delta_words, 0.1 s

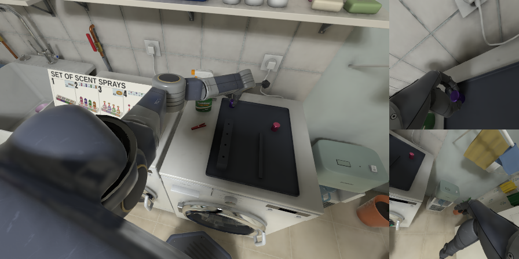R 461 421 -49, 0 100 0, 63 0 78, 96, tips 15 -12 123, 21 106 124, 4 106 125, -13 107 122, -28 104 102. L 192 588 638, 0 100 0, 4 0 -100, 20, tips 15 -28 124, 24 -63 126, 6 -64 125, -10 -40 61, -21 -39 55. Base. Head 39 52. Camera 625, 0 79 62, 100 0 0

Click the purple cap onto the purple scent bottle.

R right 0t500500500 L up 10 tipaway 0 close 15t503475491i498513496m500513494r500500498l500500498 B500500500
